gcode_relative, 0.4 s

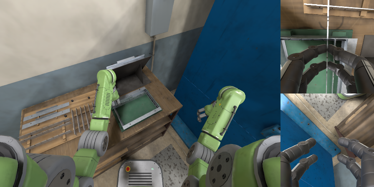R 385 -410 107, 0 0 -100, 22 97 0, 40, tips 18 -28 146, 18 28 147, -18 28 147, -18 -28 147. L 495 180 111, -1 0 -100, 88 48 0, 0, tips 18 5 145, 18 -6 145, -18 -6 145, -18 5 145. Base. Head 0 53. Camera 97 9 761, 60 0 -80, 0 -100 1

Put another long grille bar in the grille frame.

T1 G91 G1 X0.0 Y0.0 Z0.0 A0.0 B0.0 C0.0 S40.1
T2 G91 G1 X40.0 Y-86.0 Z-0.2 A0.3 B-0.2 C0.5 S0.0
T2 M100 (middle) 0.0 -0.1 2.4
